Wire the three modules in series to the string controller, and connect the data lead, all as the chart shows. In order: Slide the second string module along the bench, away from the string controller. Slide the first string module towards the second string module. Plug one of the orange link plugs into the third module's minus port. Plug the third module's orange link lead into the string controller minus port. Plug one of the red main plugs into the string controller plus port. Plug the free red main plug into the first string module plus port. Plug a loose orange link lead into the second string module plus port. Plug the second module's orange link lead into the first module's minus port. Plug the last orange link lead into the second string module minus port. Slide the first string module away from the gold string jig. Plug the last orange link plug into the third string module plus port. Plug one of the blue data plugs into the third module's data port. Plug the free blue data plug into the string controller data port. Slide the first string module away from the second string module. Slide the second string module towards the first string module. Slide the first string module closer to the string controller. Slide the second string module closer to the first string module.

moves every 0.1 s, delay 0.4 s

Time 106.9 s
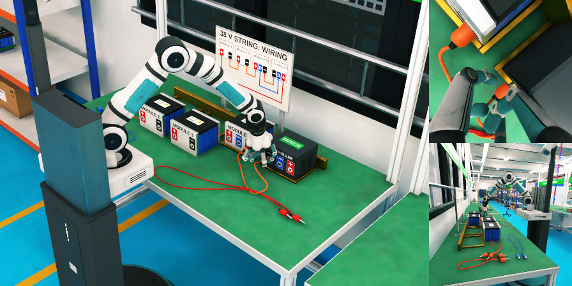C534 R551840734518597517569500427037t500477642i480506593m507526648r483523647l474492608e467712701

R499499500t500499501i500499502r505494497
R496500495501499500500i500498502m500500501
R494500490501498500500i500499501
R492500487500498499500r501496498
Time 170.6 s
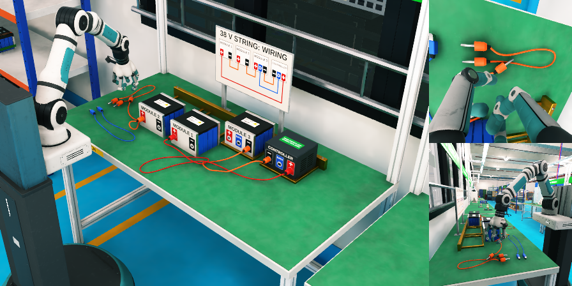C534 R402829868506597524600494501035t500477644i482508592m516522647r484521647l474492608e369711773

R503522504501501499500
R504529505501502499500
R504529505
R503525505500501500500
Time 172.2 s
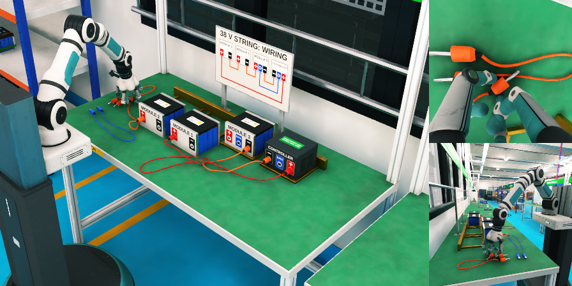C534 R404849873507597524600493499036t500476645i482508592m516522647r485521647l474492608e373723784

Rt500518494m491487491r508487493
Rt500522489m491487491r508486491
Rt500526485m492486491
Rt500526485
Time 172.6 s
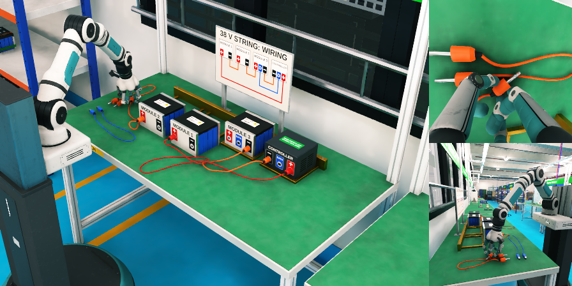C534 R404849873507597524600493499022t500483648i482508592m511516646r488517646l474492608e373723784

hold
Rt500526485m493485491
hold
hold
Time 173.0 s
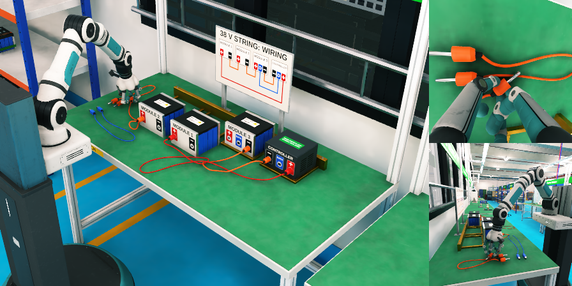C534 R404849873507597524600493499018t500486649i482508592m509516645r490515645l474492608e373723784

R501487498
R499474495500501500500
R494470482501504500500
R488475468500506501500
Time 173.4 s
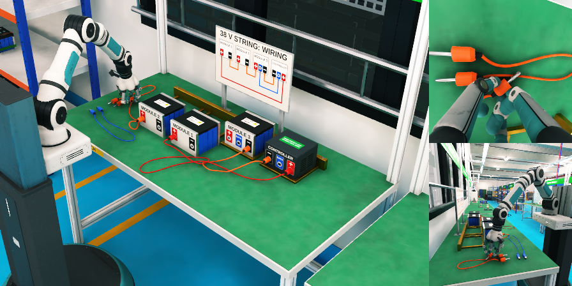C534 R404848873507597524600493499018t500487650i482508592m509516646r491516645l474492608e373723784

R485481460500508501500
R485486456500509501500
R486489454500510501500
R489490453500510501500
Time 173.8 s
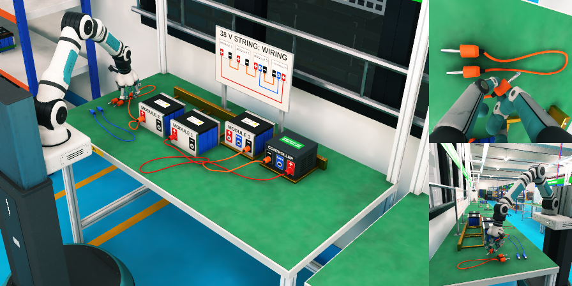C534 R403841870507597524600493496018t500487650i482508592m510516646r491517645l474492608e371717778

R496492453500509501500
R503493453500509501500
R512495454499508501500
R519497455499507501500
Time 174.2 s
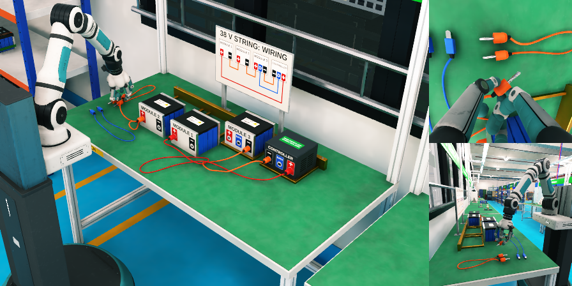C534 R397835854509597524599495485018t500487650i482508592m510516646r491517645l474492608e365705765

R523499457500506501500
R524499458500506500500
R525499458500506500500
R526500458500506500500
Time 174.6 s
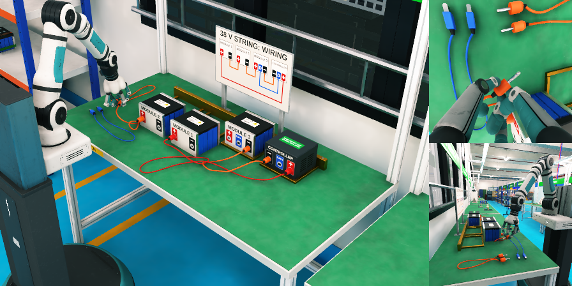C534 R397831832511597523595496470018t500487650i482508592m510516646r491517645l474492608e363697752

R527500459500506500500
R527500460499506500500
R529500461500507500500
R530501461500507501500
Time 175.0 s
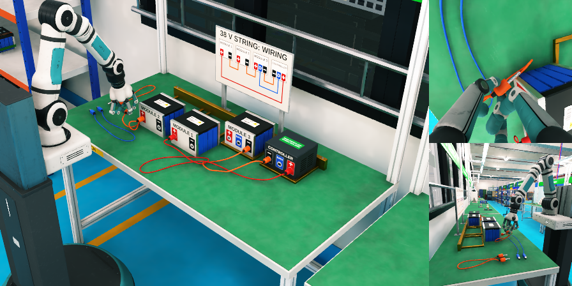C534 R407831813512597522592497461018t500487650i482508592m510516646r491517645l474492608e364694742

R531500462500506500500
R531501462500506500500
R532501463500507500500
R532502463500507500500
